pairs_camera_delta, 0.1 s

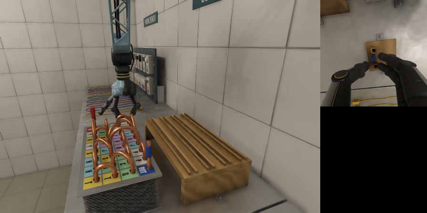R -163 43 887, 3 95 32, -99 8 -15, 20, tips 0 -23 176, 30 20 178, 0 20 178, -30 125 157. Camera 382, -2 -95 -32

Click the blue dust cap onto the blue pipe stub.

position x=+0 y=+2 z=+1 rotation rx=+0.0 ry=+0.0 rz=-0.1 grip=-1 thumb thumb_x=+0 thumb_y=+0 thumb_z=+0 index index_x=+0 index_y=+0 index_z=+0 middle middle_x=+0 middle_y=-1 middle_z=+0 ring ring_x=+0 ring_y=+0 ring_z=+0
